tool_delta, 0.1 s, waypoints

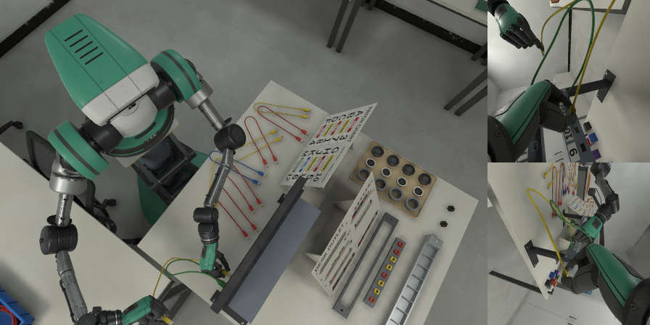R -252 1082 -108, 70 58 -42, 52 0 86, 3, tips 15 33 124, 16 58 126, 6 45 63, -10 43 56, -22 42 51. L -70 1116 29, 64 61 -47, 61 -2 79, 3, tips 15 -33 124, 16 -58 125, 6 -45 62, -10 -43 56, -22 -42 51. Base. Camera 1310, 0 93 36, 100 0 0

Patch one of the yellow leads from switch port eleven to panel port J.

R500500500501500501497t501508498i501492497m500500500r500500500l501500500 L498501504500500501497t501492498i502510497m500500501r500501500l501501501 B500500500
